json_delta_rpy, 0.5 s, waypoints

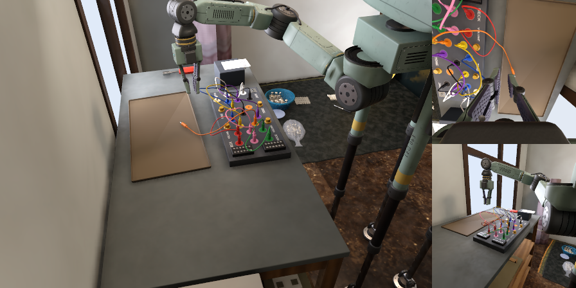R 704 -204 179, -2 5 -100, 99 14 -1, 15. Base. Camera 761 781 728, -10 -77 -63, -98 17 -5

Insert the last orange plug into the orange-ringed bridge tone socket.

{"arm": {"position": {"x": 31.1, "y": -13.8, "z": -127.8}, "rotation": {"roll": -2.8, "pitch": -0.7, "yaw": 22.0}}}
